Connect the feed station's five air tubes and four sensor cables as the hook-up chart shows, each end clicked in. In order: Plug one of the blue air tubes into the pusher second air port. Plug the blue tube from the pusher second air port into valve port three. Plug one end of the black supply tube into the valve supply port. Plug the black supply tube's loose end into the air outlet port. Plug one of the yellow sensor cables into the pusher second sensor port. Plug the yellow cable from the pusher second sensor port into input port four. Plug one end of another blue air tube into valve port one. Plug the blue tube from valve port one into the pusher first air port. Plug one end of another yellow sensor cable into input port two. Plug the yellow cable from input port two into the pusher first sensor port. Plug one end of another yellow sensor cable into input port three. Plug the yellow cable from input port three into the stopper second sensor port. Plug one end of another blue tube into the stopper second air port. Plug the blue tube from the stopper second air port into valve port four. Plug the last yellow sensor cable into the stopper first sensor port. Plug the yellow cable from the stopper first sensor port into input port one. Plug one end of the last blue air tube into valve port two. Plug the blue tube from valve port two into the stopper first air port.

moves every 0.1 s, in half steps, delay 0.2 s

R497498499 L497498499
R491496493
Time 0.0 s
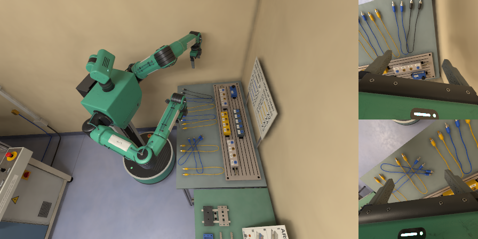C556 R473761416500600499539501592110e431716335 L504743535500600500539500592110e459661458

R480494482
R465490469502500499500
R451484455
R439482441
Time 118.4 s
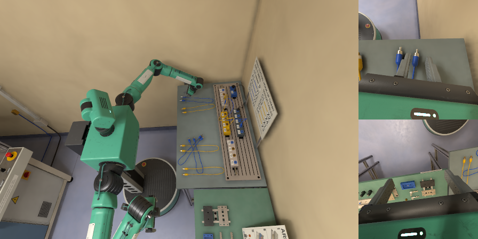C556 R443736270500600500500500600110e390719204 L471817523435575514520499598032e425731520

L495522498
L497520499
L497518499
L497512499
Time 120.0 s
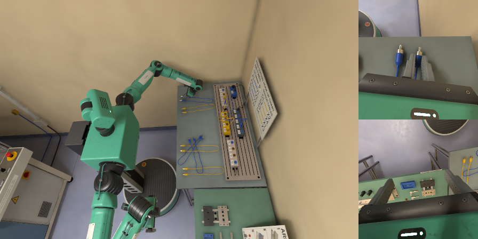C556 R443736270500600500500500600110e390719204 L470821522436576513520500598013e425733520

L524406486495496476500
L529402481494496470500
L531400481493494468500
L533398480494494466500
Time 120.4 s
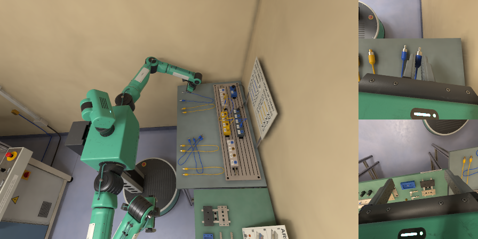C556 R443736270500600500500500600110e390719204 L474804520446583510518500598013e417726524

L535400479494496466500
L535400479494496464500
L533398480494494464500
L531396481494494464500
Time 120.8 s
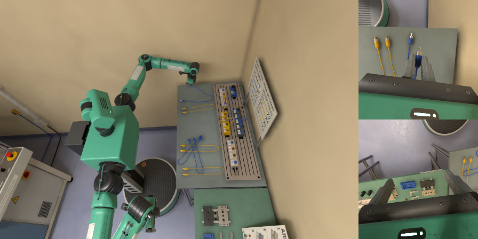C556 R443736270500600500500500600110e390719204 L482781515471596505515499599013e405721527

L530396483495496463500e477484501
L525394487495496463500e473484503
L518394492495496463500
L510396498495496463500
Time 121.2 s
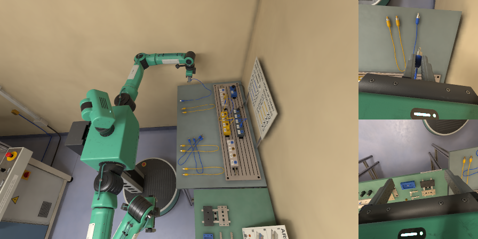C556 R443736270500600500500500600110e390719204 L489759512498600500511500599013e399718528

L506396504495494463500
L503394507497494462500
L503394507497496462500
L502396506498496464500
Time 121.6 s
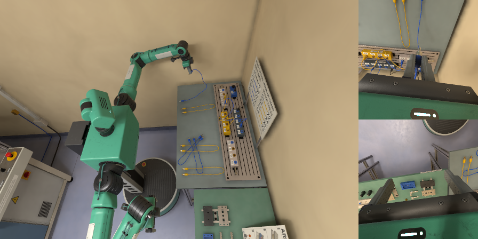C556 R443736270500600500500500600110e390719204 L492739511522598498508501600013e394718529

L502394506498496464500
L502394506499494461500
L500396506499494461500
L500396506500496463500
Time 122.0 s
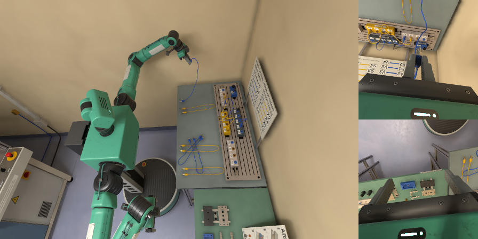C556 R443736270500600500500500600110e390719204 L492717513547588497505501600013e390718529

L500398506498496464500
L502412506500496468500
L500426504500496474500
L499446503501498480500
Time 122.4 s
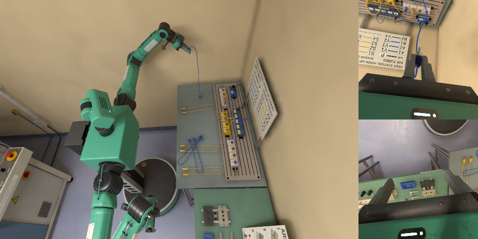C556 R443736270500600500500500600110e390719204 L493695515569572499501501600013e388718529

L498464501501498487500
L498480501
L497492499499500498500
L497498499499500498500
